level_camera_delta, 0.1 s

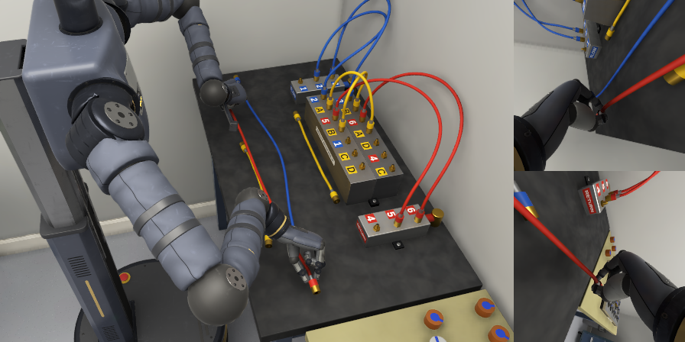R 122 966 600, 18 79 -59, 97 -3 25, 1, tips 15 36 124, 16 57 126, 6 45 64, -10 42 57, -22 41 52. L -91 968 1212, -35 79 50, -82 1 -57, 1, tips 15 -35 124, 16 -57 126, 7 -44 64, -10 -41 57, -22 -41 52. Base. Camera 1888, 0 72 69, 100 0 0

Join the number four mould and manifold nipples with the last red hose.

R508450495512500500499t501509498i502490497m500500501r499501500l500500500 L514452488491507494499t501491498i502509497m500500500r499499500l500500500 B500500500
